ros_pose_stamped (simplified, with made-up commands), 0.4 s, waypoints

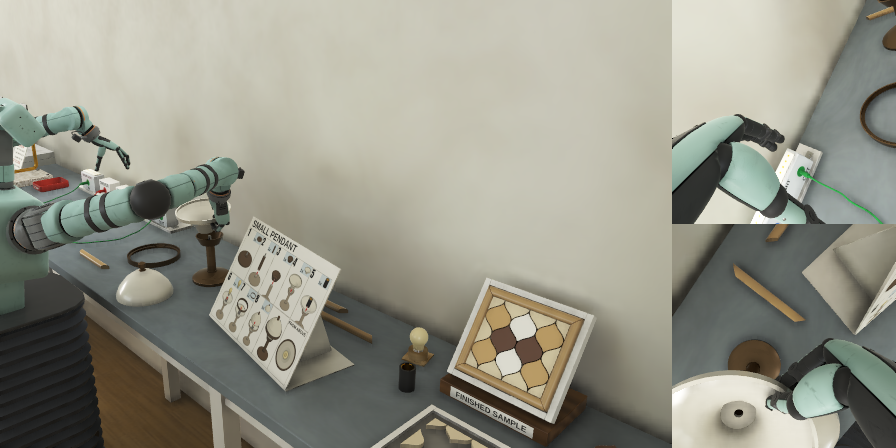R 523 -279 213, 15 84 -53, -9 -52 -85, 0, tips 13 35 105, 18 44 106, 4 46 105. L 480 279 273, 0 0 -100, -91 42 0, 81, tips 13 11 103, 18 -89 104, 3 -90 105. Base. Camera -422 -1765 845, 65 67 -35, 72 -69 0
right_pose: {position: {x: 0.5226, y: -0.2788, z: 0.2133}, orientation: {x: -0.871, y: 0.077, z: -0.043, w: 0.484}}
right_gripper: {position: 0.0000}
right_thumb: {thumb_x: 0.0129, thumb_y: 0.0351, thumb_z: 0.1047}
right_index: {index_x: 0.0182, index_y: 0.0438, index_z: 0.1060}
right_middle: {middle_x: 0.0038, middle_y: 0.0458, middle_z: 0.1049}
left_pose: {position: {x: 0.4802, y: 0.2791, z: 0.2729}, orientation: {x: -0.537, y: 0.844, z: -0.002, w: 0.001}}
left_gripper: {position: 0.0806}
left_thumb: {thumb_x: 0.0127, thumb_y: 0.0108, thumb_z: 0.1032}
left_index: {index_x: 0.0182, index_y: -0.0890, index_z: 0.1043}
left_middle: {middle_x: 0.0035, middle_y: -0.0896, middle_z: 0.1055}
base: {forward: 0.0000, left: 0.0000, turn_left: 0.000}

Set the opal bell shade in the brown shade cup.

right_pose: {position: {x: 0.5350, y: -0.2800, z: 0.2104}, orientation: {x: -0.883, y: 0.100, z: -0.001, w: 0.459}}
right_thumb: {thumb_x: 0.0213, thumb_y: 0.0732, thumb_z: 0.0796}
right_index: {index_x: 0.0141, index_y: 0.0127, index_z: 0.0870}
right_middle: {middle_x: 0.0044, middle_y: 0.0330, middle_z: 0.0974}
left_pose: {position: {x: 0.4815, y: 0.2797, z: 0.2721}, orientation: {x: -0.537, y: 0.844, z: -0.002, w: 0.001}}
left_thumb: {thumb_x: 0.0129, thumb_y: 0.0108, thumb_z: 0.1033}
left_index: {index_x: 0.0182, index_y: -0.0891, index_z: 0.1046}
left_middle: {middle_x: 0.0036, middle_y: -0.0892, middle_z: 0.1054}
base: {forward: 0.0000, left: -0.0001, turn_left: 0.000}
